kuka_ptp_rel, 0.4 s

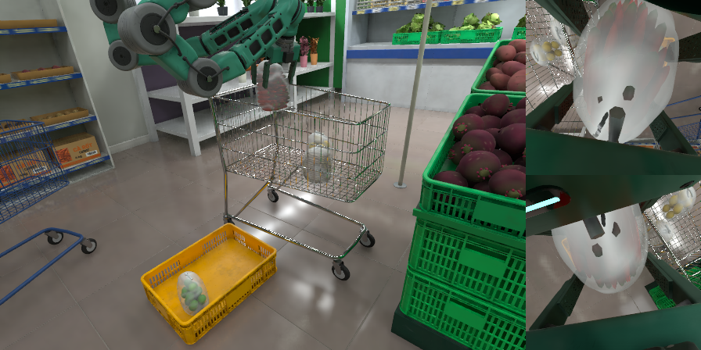R joints 7 -54 84 89 86 -151 -8, 349 -191 1037, 9 35 -93, 97 -26 0, 99. L joints -47 1 75 37 65 -163 12, 369 -115 1043, 4 15 -99, -97 26 0, 99. Torso joints 349. Base. Camera -486 -938 1220, 62 64 -45, 69 -72 -7

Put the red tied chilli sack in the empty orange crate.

R: PTP_REL {A1 0.00, A2 -0.32, A3 -0.06, A4 -0.04, A5 -0.83, A6 0.90, A7 -0.95}
R: GRIP(90.6)
L: PTP_REL {A1 -0.02, A2 -0.11, A3 -0.64, A4 0.69, A5 -0.20, A6 0.23, A7 -0.18}
L: GRIP(89.5)
SET_torso({t1 -38.4})
